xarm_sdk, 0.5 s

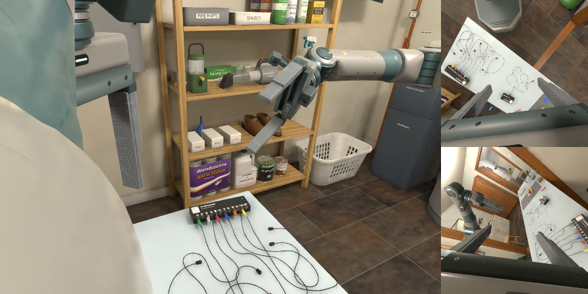R 602 -233 1092, 33 90 -29, 19 -36 -91, 128. L 708 90 1103, 0 0 -100, 0 100 0, 128. Camera 516 258 1293, 28 -85 -45, -95 -32 2
right.set_servo_cartesian([602.1, -232.6, 1091.6, -107.7, -17.0, -14.6])
right.set_gripper_position(850)
left.set_servo_cartesian([707.9, 89.7, 1102.8, 179.9, -0.1, -179.9])
left.set_gripper_position(850)

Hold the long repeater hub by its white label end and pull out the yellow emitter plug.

right.set_servo_cartesian([594.3, -239.1, 989.4, -142.6, -24.7, 14.6])
left.set_servo_cartesian([707.7, 89.9, 1102.6, 179.9, -0.1, -179.9])
